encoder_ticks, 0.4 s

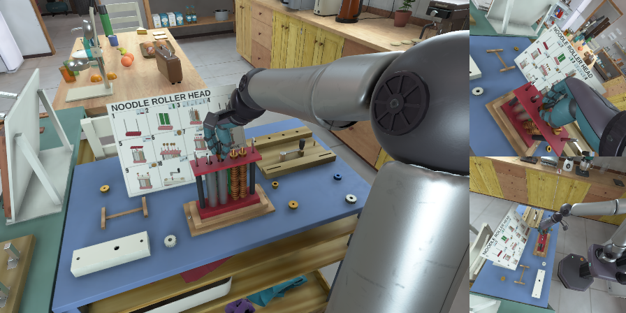R joints 39 21 36 94 13 35 -42, 592 -21 224, 4 0 -100, 91 41 4, 14, tips 15 30 124, 21 59 125, 4 59 125, -13 53 122, -27 55 109. Torso joints 606. Base. Camera 42 121 645, 75 -25 -61, -34 -94 -3
2496,2285,2458,3115,2201,2452,1570,14,15,30,124,21,59,125,4,59,125,-13,53,122,-27,55,109,606,0,0,2048

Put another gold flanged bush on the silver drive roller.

2496,2295,2458,3126,2200,2433,1564,0,16,41,121,20,53,123,4,55,124,-13,54,122,-27,56,109,606,0,0,2048
